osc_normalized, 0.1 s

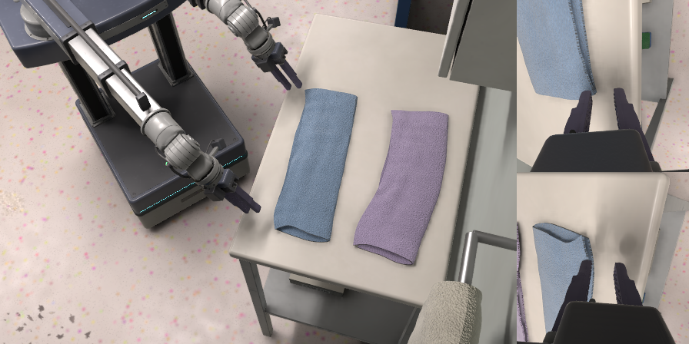R 816 17 854, 41 37 -83, -63 -55 -55, 24. L 556 300 845, 36 32 -87, -65 -58 -49, 24. Camera 1419 -190 2105, -47 19 -86, 51 86 -9

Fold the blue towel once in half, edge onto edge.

[0.002, 0.001, 0.043, 0.000, 0.000, 0.000, 0.40, 0.001, 0.000, 0.044, 0.000, 0.000, 0.000, 0.41]
